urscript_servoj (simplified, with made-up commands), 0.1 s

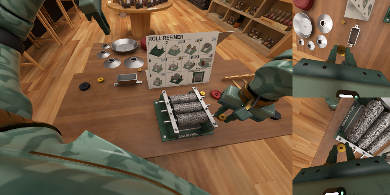R joints 124 42 -116 124 -104 87 -116, 403 -172 981, 0 0 -100, 24 97 0, 25. L joints 100 63 -60 99 132 -131 21, 524 378 1149, 35 0 -94, -81 -50 -30, 25. Torso joints 295. Base. Camera 150 29 1320, 53 23 -82, 40 -92 0
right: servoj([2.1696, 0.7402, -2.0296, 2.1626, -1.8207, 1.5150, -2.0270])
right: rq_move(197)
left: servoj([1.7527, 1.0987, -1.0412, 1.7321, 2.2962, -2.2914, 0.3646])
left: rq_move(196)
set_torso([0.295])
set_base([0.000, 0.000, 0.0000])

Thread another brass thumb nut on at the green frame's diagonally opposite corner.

right: servoj([2.1636, 0.7418, -2.0348, 2.1632, -1.8262, 1.5113, -2.0264])
right: rq_move(219)
left: servoj([1.7536, 1.0986, -1.0416, 1.7329, 2.2968, -2.2919, 0.3657])
left: rq_move(255)
set_base([0.000, 0.000, -0.0007])
